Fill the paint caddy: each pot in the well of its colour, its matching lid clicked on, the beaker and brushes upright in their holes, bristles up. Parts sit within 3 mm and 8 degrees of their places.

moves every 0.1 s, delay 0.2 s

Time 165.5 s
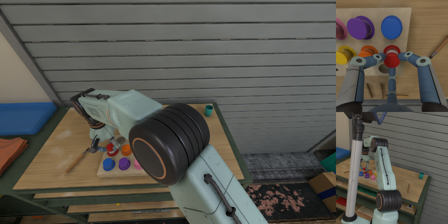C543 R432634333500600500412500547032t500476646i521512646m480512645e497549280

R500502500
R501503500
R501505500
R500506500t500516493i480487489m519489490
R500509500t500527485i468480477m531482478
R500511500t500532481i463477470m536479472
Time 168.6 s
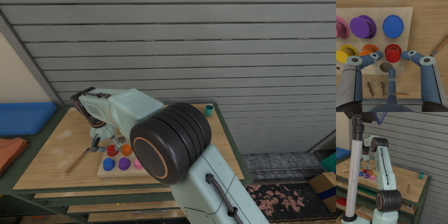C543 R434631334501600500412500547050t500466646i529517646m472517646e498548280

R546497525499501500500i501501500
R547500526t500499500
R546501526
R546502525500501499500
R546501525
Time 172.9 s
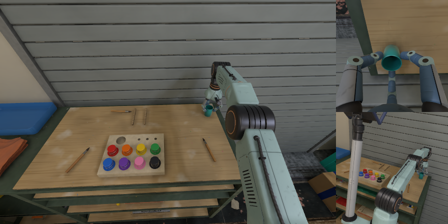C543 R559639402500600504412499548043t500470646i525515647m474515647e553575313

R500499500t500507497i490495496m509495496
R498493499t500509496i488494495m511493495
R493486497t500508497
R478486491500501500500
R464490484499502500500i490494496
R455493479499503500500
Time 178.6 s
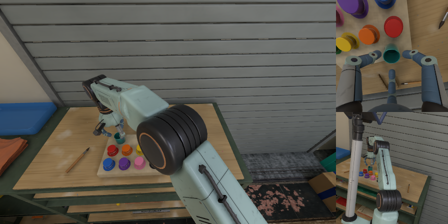C543 R437629348500600503428498569055t500464647i531518647m469518646e498554286

hold
Rt500499500
Rt500493502i506504502m494503503
Rt500478504i519511504m481511504
Rt500464502i532518502m469518502
Rt500465498i533519498m467519498
Rt500475496i524514496m476514496
Rt500487496i512507496
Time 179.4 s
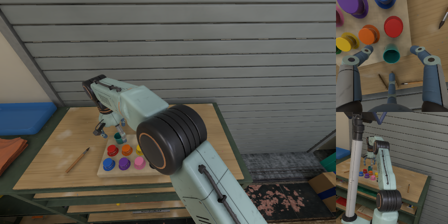C543 R437629348500600503428498569109t500437651i554531651m447531651e498555286

Rt500494498
hold
hold
R500496500t500509501i493496500m507496500
R501492500500501500500t500514500i489494500m511494500
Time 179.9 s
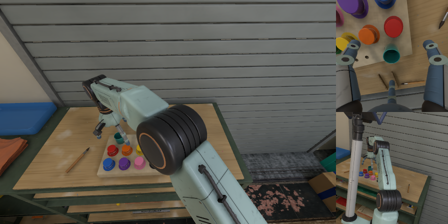C543 R437629348500600503428498569142t500418646i571541647m429541647e498555286

R505487500500503500500i490494500
R511485500500506500500t500508499i491495499m509495499
R520489499500511500500t500505500i490494500m509495500
R528496499499515500500t500505500i490494500m510494500
R533501499499518500500t500505500i489494500m510494500
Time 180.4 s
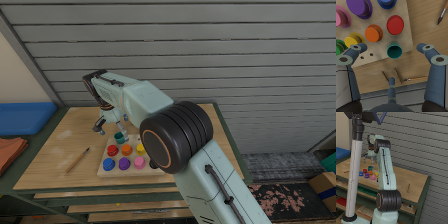C543 R440624348500600503433498574118t500433646i557533647m442534647e500552285

R536504500499520500500t500506500i490494500m510494500
R536505499499520500500t500508500i490494500m510494500
R537505499499520500500t500509500i490494497m510494499
R536505499500520500500t500509500i490494493m510494495
R536505499500520500500t500509500i490494490m510494491
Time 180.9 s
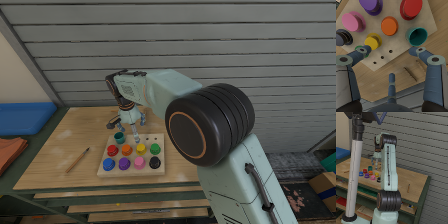C543 R459625348500600501463499593088t500442647i542524647m457525647e511541283

R536505499499520500500t500508500i489494489m512493487
R536505499499520500500t500512494i490494492m510494490
R537505500500520500500t500512491i491495496m509495495
R537505499500520500500t500512488i498499498m503499498
R536506499499521500500t500512491i496498500m505497500
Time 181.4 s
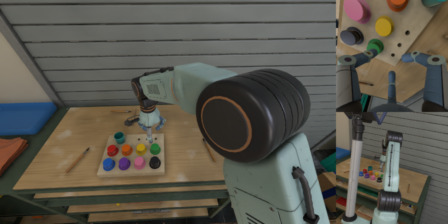C543 R477628347500600501497499600056t500455646i527516634m473516634e522533280

R535506499499521500500t500509495
R536506500500520499500t500507498m503498500
R536506499500520499500t500504500i499500500m501500500
R536507499500521500500t500495502i496498498m503498498
R536508499500521500500t500496500i500500499m500500499
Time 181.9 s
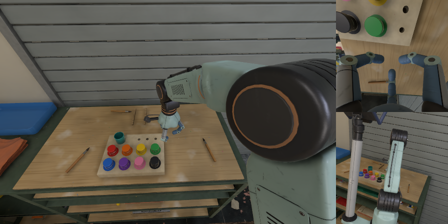C543 R499631347500600500539500592034t500473633i521512633m479512633e531528277

R536508499500520499500t500503499
R535508499500520499500m499501501
R535509499500521500500i501500501
R535509500500521500500
R535509499500521499500
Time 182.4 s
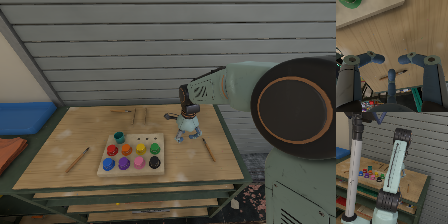C543 R519636346500600500572500569032t500475633i521512632m479512632e538526276

R536509499500521499500
R535508499500520499500
R533509499500519499500
R527511499500516500500
R520512500500512500500
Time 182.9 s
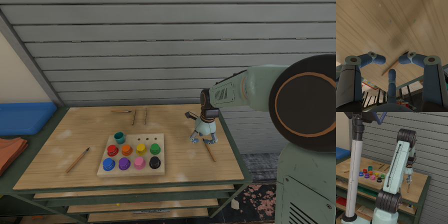C543 R538641346500600500593500536032t500476633i521512633m479512633e544526276

R511510500500506499500
R504508499500502499500
R501505500
R500502500
hold
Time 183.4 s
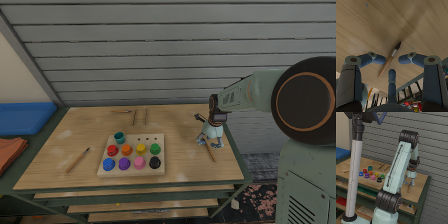C543 R546646345500600500598500522032t500476633i521512633m479512633e547527279

hold
R501506502500499500500
R502513503500497500500t500504500i495497500m504497500
R501516502
R500515501t500504500i495497500m505497500
R500509500t500503500i495497500m505497500
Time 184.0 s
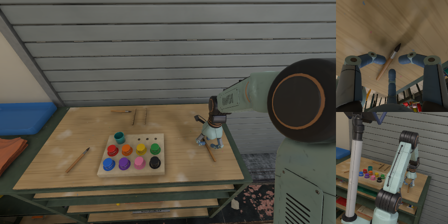C543 R546649346501600500597499524031t500477633i520512633m480512633e547529281

R500503500t500503500i495497500m505497500
Rt500504500i495497500m505497500
Rt500504500i495497500m505497500
Rt500499500i497499500m505497500
Ri500500499m505497499
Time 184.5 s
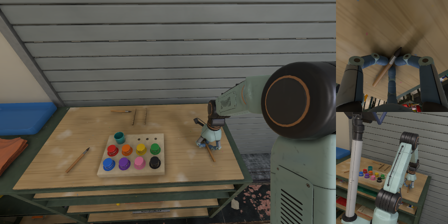C543 R546653346501600500597499524015t500482633i513507633m487508633e547531283

Rm505496499
Rt500504498i497497498m502498498
R500499500t500507497i494496497m503498497
R499493500500499501500m502498497
R496484501499498502500
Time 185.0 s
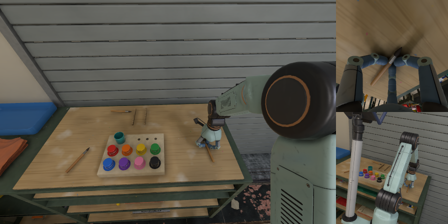C543 R546653346501600500597499524011t500481633i511506632m492505633e547531283

R486475501497493507500t500504498i498497498m501496498
R474470502494487513500
R464471504493483518500
R457474504493480523500
R455476504496479526500
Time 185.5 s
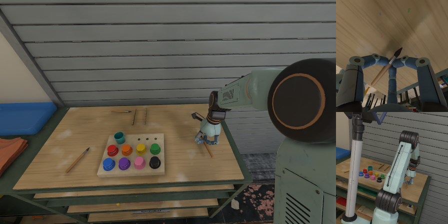C543 R540643347490599495593511534008t500483633i507506632m493506632e547529280

R455476504499480529500i499496498m501496498
R455477503502481530500
R455478503506483531500
R455478503510485532500
R455478503513487532500
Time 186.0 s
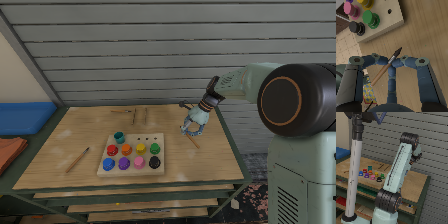C543 R515629348451585479559550563008t500483633i508506632m492505632e547533285

R454479503517490532500t500505497m500496499
R454482502520493531500
R454487501522496530500
R454492502524499529500
R453497502526502528500
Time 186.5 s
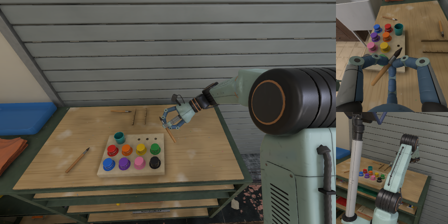C543 R489617349416551483512549587008t500483633i508506632m492505632e545536289

R453502502526504525500
R458508501524506521500
R465513501521507517500i500495499
R479517500513505511500
R491517500505502505500
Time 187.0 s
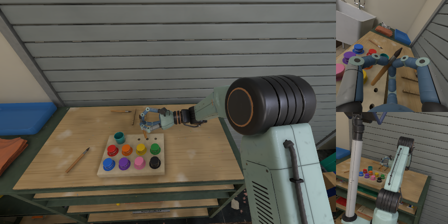C543 R464614351401510499500506600008t500483633i507506632m492505632e538543295

R498510500
hold
R500500499500501500500
hold
R500500500500500500500
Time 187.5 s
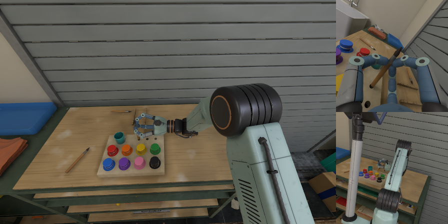C543 R458620351400500504504495600008t500483633i508505632m492505632e534550299

R500501500
R500502501
R500504501500500501500
R501505500
R501506500
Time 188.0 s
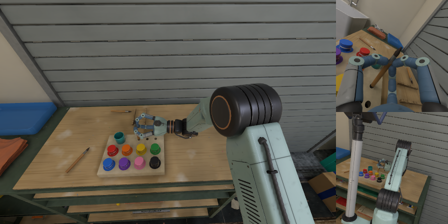C543 R458620351400500505505495600008t500483633i508505632m492505632e534550299

R500506500
R500506500
R500504500
hold
hold
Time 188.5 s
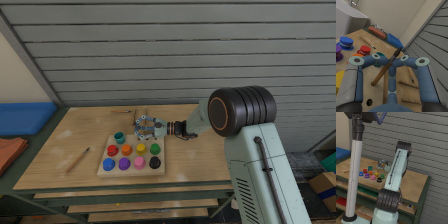C543 R458624351400499505505495600008t500483633i508505632m492505632e534552301

R500504500
R500508500
R500508500
R500506500t500504497i499497498m500498499
Rt500501499i500499500m500499500
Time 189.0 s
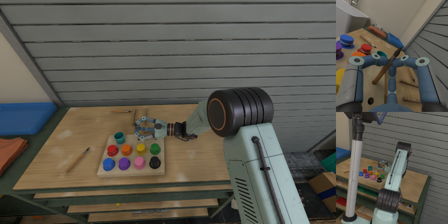C543 R458626351400499505505495600008t500483633i508505632m492505632e533554302

Rt500499500i501501500m499501500
Rt500497500i503502500m497502500
Rt500495500i505503500m495502500
Rt500492500i511505500m489505500
Rt500496499
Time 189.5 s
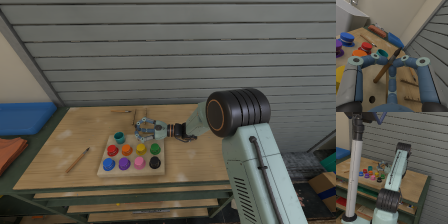C543 R458627351400499505505495600011t500481633i509506632m492506632e533555303

Rt500501499
Rt500503500
hold
R501500500
R508500500i500500501
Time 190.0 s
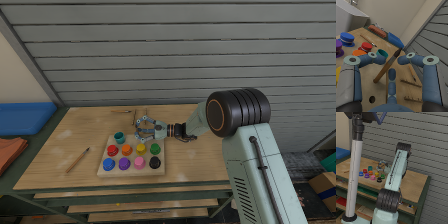C543 R458627351400499505505495600029t500476632i519511632m481511632e533555303

R516499499
R522491499
R523481499
R515466499
R505451500
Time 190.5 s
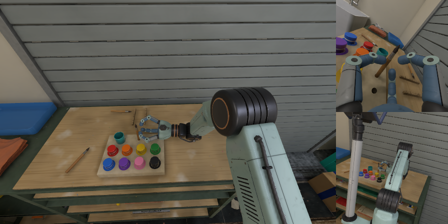C543 R463627351400499505505495600029t500478633i519511633m481511632e537553302

R500446499
R499450500
R500461500
R500475500
R500488501
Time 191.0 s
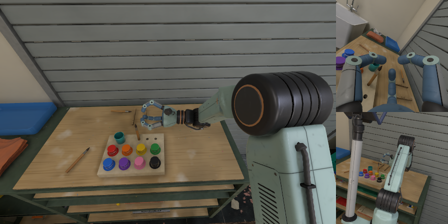C543 R468602351400499505505495600029t500478633i519511633m481511632e540537290

hold
R500500500
hold
hold
hold
hold
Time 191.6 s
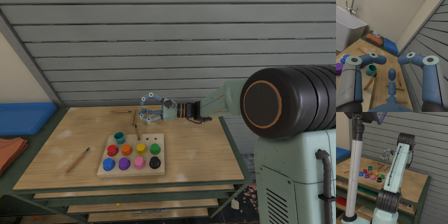C543 R468595351400499505505495600029t500478633i519511633m481511632e541534286

B500503500
B500507500
B500511500
B500515500
B500519500
B500522500
B500525500
